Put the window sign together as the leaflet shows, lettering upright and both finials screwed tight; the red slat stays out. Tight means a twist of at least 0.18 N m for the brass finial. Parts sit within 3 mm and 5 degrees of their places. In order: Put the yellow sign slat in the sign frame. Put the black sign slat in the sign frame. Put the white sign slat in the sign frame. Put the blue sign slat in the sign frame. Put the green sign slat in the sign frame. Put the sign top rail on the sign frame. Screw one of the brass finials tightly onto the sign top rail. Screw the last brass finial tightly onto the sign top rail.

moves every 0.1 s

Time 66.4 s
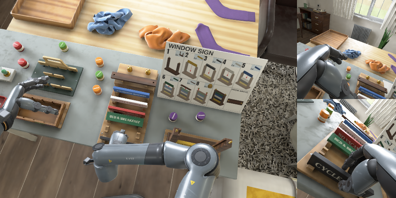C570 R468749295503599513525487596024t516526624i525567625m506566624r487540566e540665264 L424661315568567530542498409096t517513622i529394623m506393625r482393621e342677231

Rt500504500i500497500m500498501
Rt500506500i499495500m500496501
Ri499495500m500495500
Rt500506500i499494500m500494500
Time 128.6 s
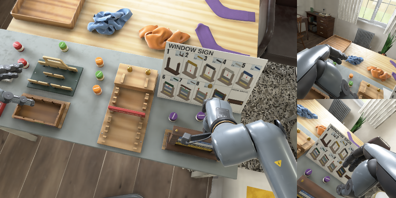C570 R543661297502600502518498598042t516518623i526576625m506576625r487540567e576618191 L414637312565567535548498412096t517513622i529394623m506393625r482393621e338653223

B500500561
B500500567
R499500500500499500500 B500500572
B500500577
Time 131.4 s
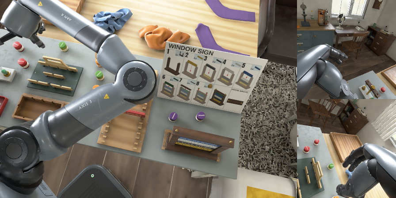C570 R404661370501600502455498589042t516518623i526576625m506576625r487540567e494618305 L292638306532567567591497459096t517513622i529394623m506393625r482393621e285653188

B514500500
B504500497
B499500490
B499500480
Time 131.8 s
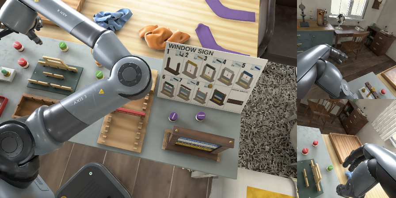C570 R403661372501600502456498590042t516518623i526576625m506576625r487540567e493618307 L290637308532567567591498458096t517513622i529394623m506393625r482393621e282653192

B500500470
R500501503 L500501503 B500500460
B500500452
R502500500 B500500444
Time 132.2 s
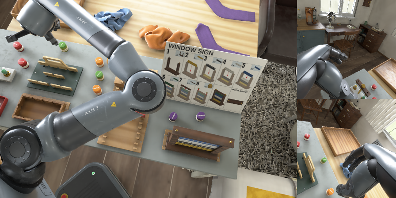C570 R420661372501600503466498594042t516518623i526576625m506576625r487540567e502618297 L301637321540567563586498448096t517513622i529394623m506393625r482393621e280653206

L502499499 B500500438
R502499498 L502499499 B500500432
B500500427
B500500422
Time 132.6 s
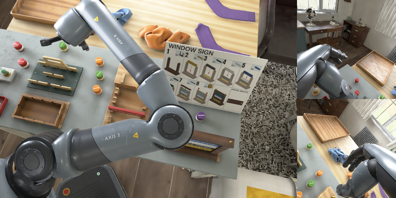C570 R450661366501600502485498599042t516518623i526576625m506576625r487540567e515618276 L324637339551567554574498432096t517513622i529394623m506393625r482393621e280653231

B500500419
R501500499 L501500500 B500500417
B500500417
B500500417
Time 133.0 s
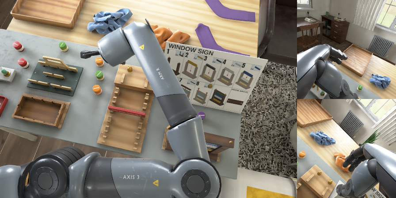C570 R484661351502600502510498600042t516518623i526576625m506576625r487540567e525618248 L355637356563567540555498417096t517513622i529394623m506393625r482393621e286653262

B500500420
B500500423
B500500428
B500500433
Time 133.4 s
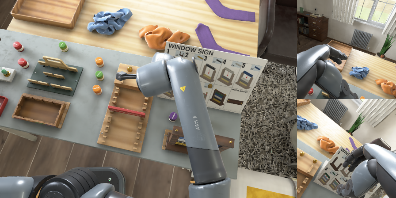C570 R512661329502600502532498595042t516518623i526576625m506576625r487540567e528618220 L387637365570567524535498406096t517513622i529394623m506393625r482393621e299653288

B500500440
R499500500 B500500447
R499500501 L498500500 B500500455
B500500464
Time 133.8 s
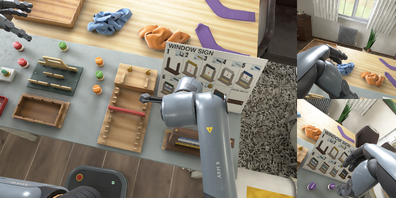C570 R527661313502600501546498589042t516518623i526576625m506576625r487540567e527618200 L409637366573567514520498402096t517513622i529394623m506393625r482393621e311653305

B500500474
B500500484
R498499501 L498500500 B500500493
hold
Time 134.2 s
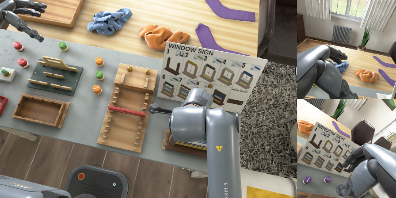C570 R533661304502600501552498585042t516518623i526576625m506576625r487540567e525618194 L419637365574567508513498401096t517513622i529394623m506393625r482393621e316653310

hold
hold
hold
hold
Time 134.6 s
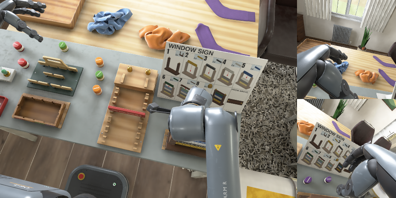C570 R533661304503600501552498585042t516518623i526576625m506576625r487540567e526618194 L419637365574567509513498401096t517513622i529394623m506393625r482393621e316653310

hold
R500500502
R501500507500499499500
R502501512499498499500
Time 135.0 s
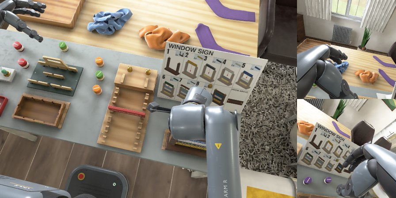C570 R533661306503600501552498586042t516518623i526576625m506576625r487540567e526617195 L419637365574567509513498401096t517513622i529394623m506393625r482393621e316653310

R503502518499497499500
R503503524499497499500
R502505529499496498500
R500507533499496498500
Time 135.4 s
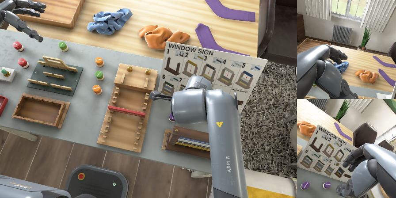C570 R534662315505600499547499588042t516518623i526576625m506576625r487540567e530613205 L419637365574567509514498401096t517513622i529394623m506393625r482393621e316653310

R498509538499495498500
R495512543499494498500
R490515547500493498500
R486519550500493499500
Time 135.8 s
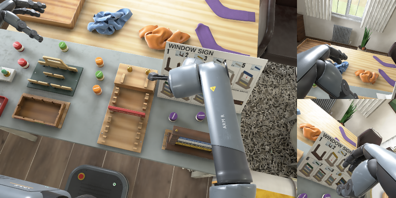C570 R532667333507600498539499592042t516517623i526576625m506576625r487540567e533608225 L419637365574567509514498401096t517513622i529394623m506393625r482393621e316653310

R481522551500492499500
R475526551500492499500
R469530550501492500500
R465533548501491501500
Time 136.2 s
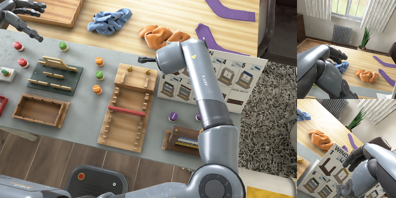C570 R522678355508600497529500596042t516517623i526576625m506576625r487540567e531609249 L419637365574567509514498401096t517513622i529394623m506393625r482393621e316653310

R461534545501491501500
R457535541501492501500
R455535537501493502500
R455535531501493502500
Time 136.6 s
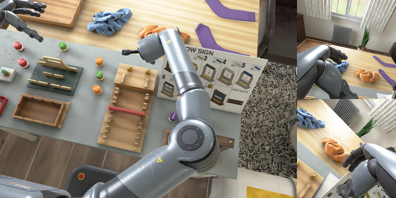C570 R505693373506600498517501599042t516518623i526576625m506576625r487540567e524616270 L419637365574567509514498401096t517513622i529394623m506393625r482393621e316653310

R456533526502493502500
R458530521502494503500
R462526516501495503500
R468522512501496502500
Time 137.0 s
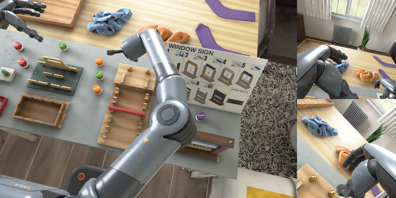C570 R486707383502600499508501600042t516517623i526576625m506576625r487540567e515625283 L419637365574567509514498401096t517513622i529394623m506393625r482393621e316653310

R474517509501497502500
R481512506501498502500
R488507503501499501500
R495502501
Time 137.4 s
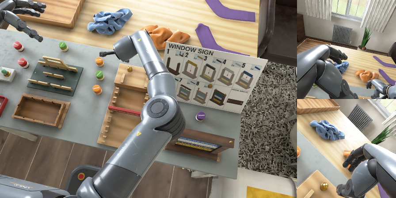C570 R478712386500600499505501600042t516517623i526576625m506576625r487540567e510630287 L419637365574567509513498401096t517513622i529394623m506393625r482393621e316653310

hold
hold
hold
R500505500t500501500i500499500m500498500
